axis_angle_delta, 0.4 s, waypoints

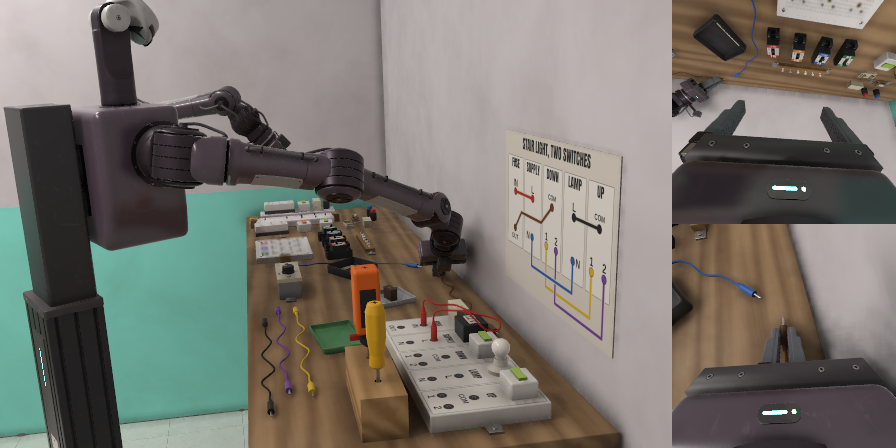R 747 -216 16, 43 55 -72, 79 -61 0, 10. L 614 189 248, 59 -31 -75, 47 88 0, 110. Base. Camera -442 -1369 546, 59 78 -23, 79 -61 -5

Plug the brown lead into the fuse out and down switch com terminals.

right position: -0.2 -0.1 4.9; gripper: 0.0
left position: 0.0 0.0 0.0
base: 0.0 0.0 0.0
